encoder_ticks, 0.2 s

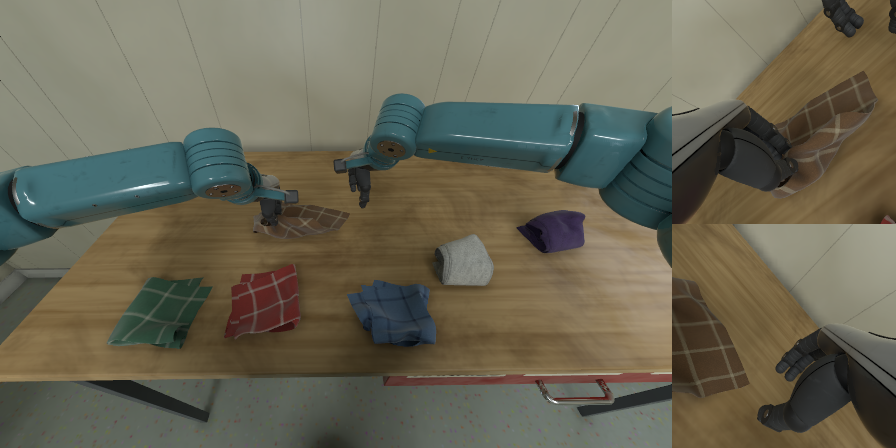R joints 114 21 -101 86 -114 63 -118, 650 -54 886, 0 0 -100, 98 20 0, 43, tips 15 18 124, 21 76 126, 5 76 125. L joints 100 38 -85 112 52 -83 75, 577 131 873, 0 -1 -100, -100 -1 0, 0, tips 16 -45 122, 21 -57 126, 4 -55 124. Torso joints 173. Base. Head 0 45. Camera 210 0 1227, 71 0 -71, 0 -100 0
3341,2289,904,3024,754,2761,705,43,15,18,124,21,76,126,5,76,125,3190,2481,1082,3319,2641,1103,2904,0,16,-45,122,21,-57,126,4,-55,124,173,0,0,2048,2048,2559

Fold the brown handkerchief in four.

3314,2255,911,2981,769,2701,613,42,15,18,124,21,75,126,5,75,125,3190,2481,1082,3319,2641,1103,2904,0,20,-73,106,20,-31,113,5,-44,119,173,0,0,2048,2048,2559
